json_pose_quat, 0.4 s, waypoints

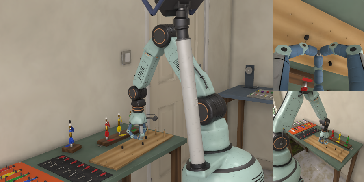R 387 -38 52, 0 0 -100, 5 100 0, 8, tips 0 -11 132, 11 6 132, -11 6 132. Base. Camera -676 1250 679, 62 -75 -22, -77 -63 -2
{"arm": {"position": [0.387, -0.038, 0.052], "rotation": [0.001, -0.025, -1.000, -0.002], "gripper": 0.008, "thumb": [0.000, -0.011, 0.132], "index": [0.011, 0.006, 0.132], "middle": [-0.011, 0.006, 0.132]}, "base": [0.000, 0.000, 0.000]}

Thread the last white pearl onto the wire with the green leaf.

{"arm": {"position": [0.453, -0.095, 0.133], "rotation": [0.002, -0.025, -1.000, -0.002], "gripper": 0.000, "thumb": [0.000, -0.009, 0.130], "index": [0.007, 0.004, 0.129], "middle": [-0.007, 0.004, 0.129]}}
